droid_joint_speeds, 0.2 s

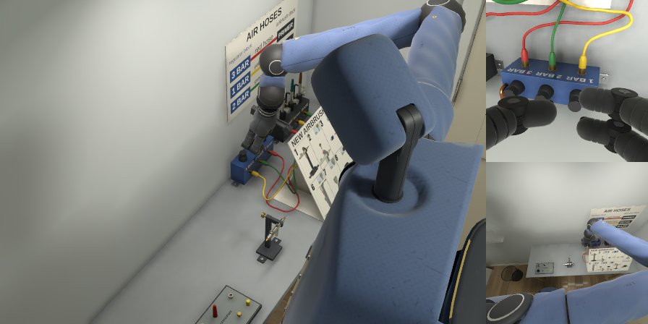R joints 37 90 -55 118 -68 -27 33, 543 -682 194, 22 -24 -95, 16 97 -21, 19, tips 0 -21 159, 15 20 161, -15 20 160. Torso joints 871. Base. Camera -11 582 1391, 32 -66 -68, -90 -43 -1

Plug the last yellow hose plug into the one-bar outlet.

[0.04, 0.35, 0.09, 0.43, 0.04, -0.05, 0.21, 0.88, 0.000, 0.000, 0.000, 0.000, 0.000, 0.000, 0.000, 0.000, 0.000, 0.000, 0.000, 0.000, 0.00]
